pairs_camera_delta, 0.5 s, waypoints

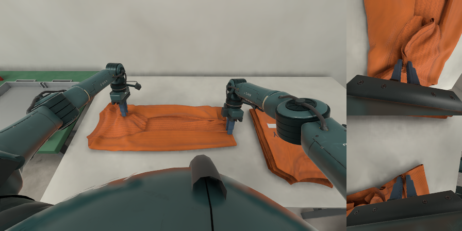R 261 71 670, 0 91 41, 0 41 -91, 11. L -243 -13 718, 1 85 53, -8 53 -85, 14. Base. Head 10 50. Camera 1379, 0 -64 -77

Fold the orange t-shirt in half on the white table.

R: position x=+0 y=-12 z=+4 rotation rx=+2.5 ry=-0.2 rz=-0.1 grip=+11 | L: position x=+0 y=-17 z=+5 rotation rx=+2.2 ry=+0.1 rz=+0.0 grip=+9 | base forward=+0 left=+0 turn_left=+0.0
